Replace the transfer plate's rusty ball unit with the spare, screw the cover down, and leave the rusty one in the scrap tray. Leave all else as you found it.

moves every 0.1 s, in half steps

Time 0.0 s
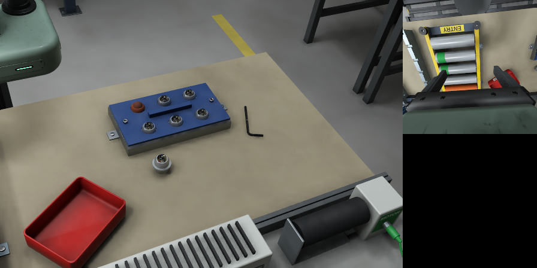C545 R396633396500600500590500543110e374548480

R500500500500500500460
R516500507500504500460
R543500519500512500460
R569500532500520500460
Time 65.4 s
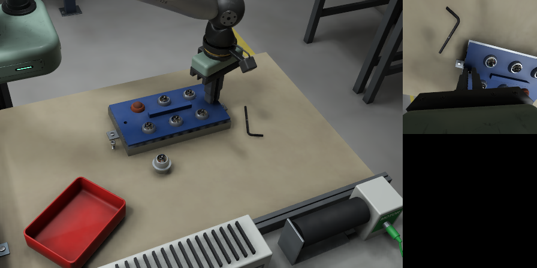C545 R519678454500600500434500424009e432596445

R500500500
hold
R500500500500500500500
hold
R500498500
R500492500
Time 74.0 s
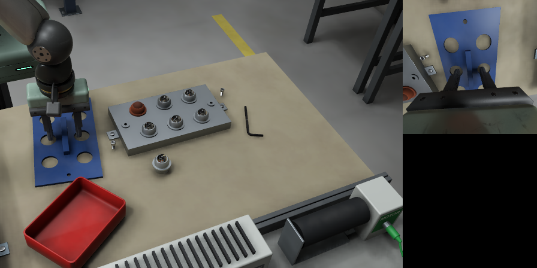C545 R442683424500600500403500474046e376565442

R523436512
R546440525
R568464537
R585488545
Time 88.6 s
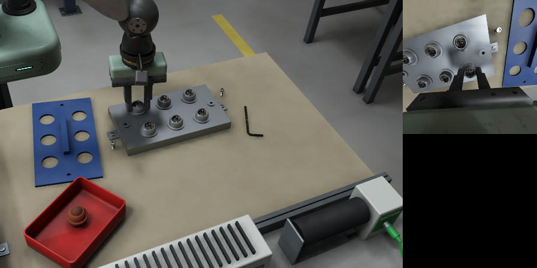C545 R478680444500600500403500474029e402572443

hold
R500500500
hold
R500500500500500500517
hold
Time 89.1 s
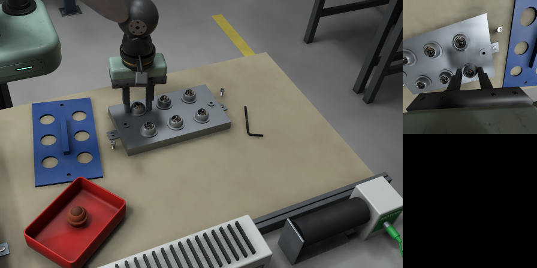C545 R478680444500600501404500474046e402573443

hold
hold
R500496500
R499476498
R491456495
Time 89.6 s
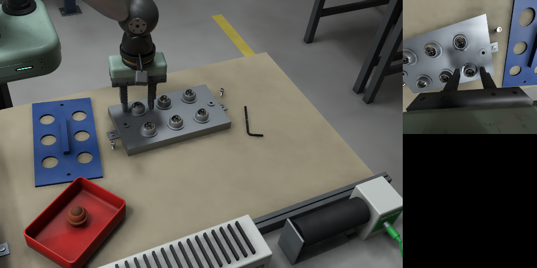C545 R478678444500600500404500474046e401572443

R465456482
R438468468
R422482457
R415496455
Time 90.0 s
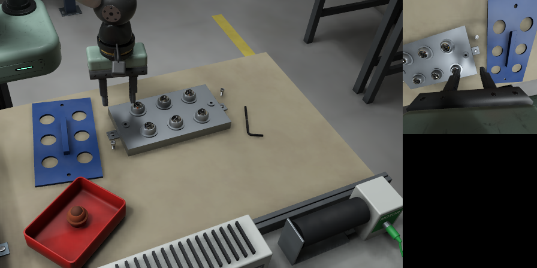C545 R467671438500600500403500474046e390565446

R415500455
R415502455
R421510458
R429522462
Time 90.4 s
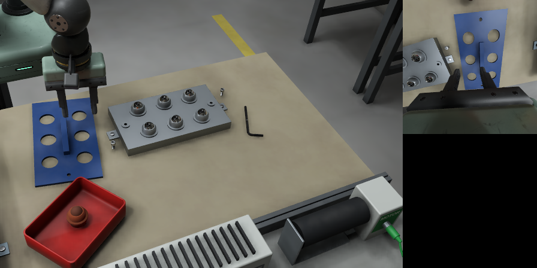C545 R448672428500600500404500474046e377561448

R454534475
R481540489
R499528498
hold
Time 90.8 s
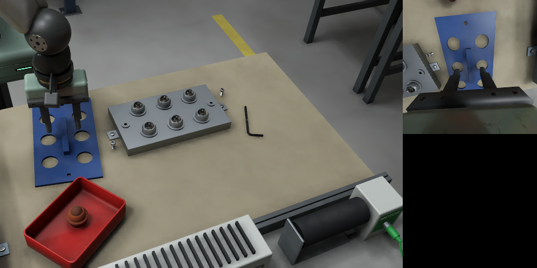C545 R442679425500600501404500474046e375563445

hold
R500500500
R500502500
R499514498
R500526497
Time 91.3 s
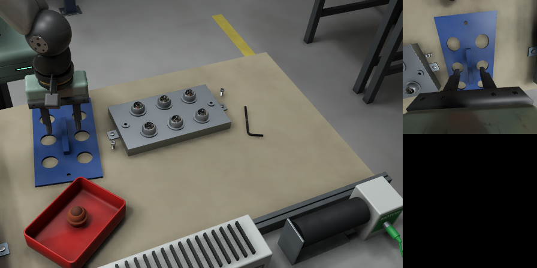C545 R442680424500600500404500474046e376564444

R502530499
R500524500498500501500
R500514500
hold
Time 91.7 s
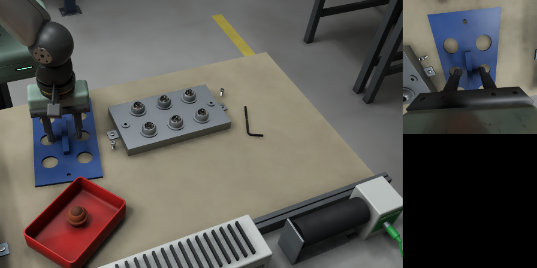C545 R442685424499600500403499474046e378566442

hold
hold
R499500498500500500460
R499500498500500500460
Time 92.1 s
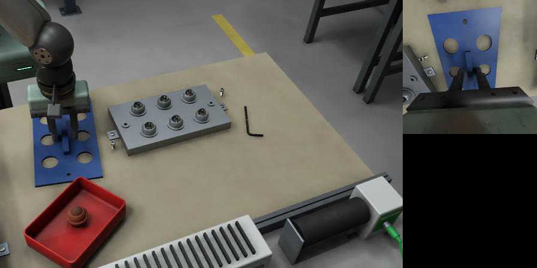C545 R442685424499600500403499474014e378566442

R500500500500500500471
hold
R500490500
R500476500
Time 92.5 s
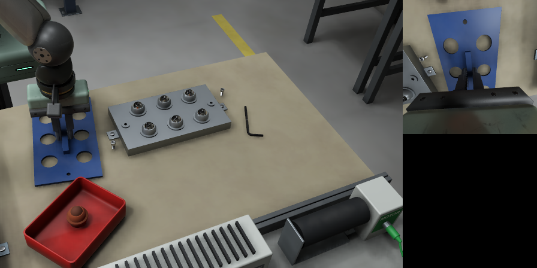C545 R442684424499600500404499474012e378565442

R500452500
R501428502
R521430507499510498500
R556454519499526498500
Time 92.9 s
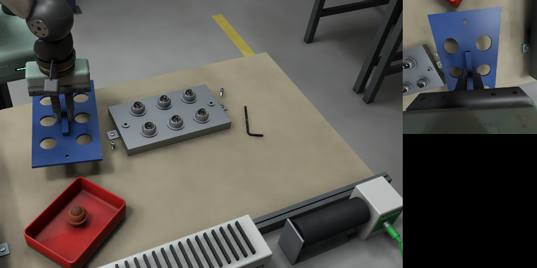C545 R445671425500600499402500480012e375560449

R584478528500544500500
R593490533502560499500
R596496533502566499500
R596498533500568500500
